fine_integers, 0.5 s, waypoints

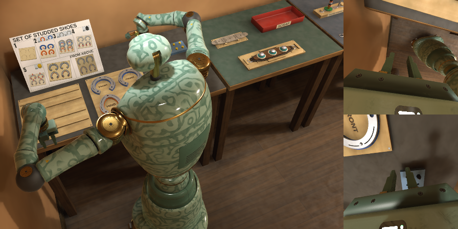R 560 -342 72, 1 1 -100, 97 -26 0, 26. L 343 400 126, 0 0 -100, -38 -93 1, 35. Base. Camera -628 595 1303, 46 -45 -77, -70 -71 -1
55966,-34244,7180,-24943,-19073,-141,2588,34253,39993,12565,30774,-6073,-24,3472,0,0,0

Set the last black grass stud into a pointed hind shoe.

59968,-41260,5628,-20571,-23785,-155,2588,34264,40001,12558,30777,-6073,-35,3473,7,10,-3
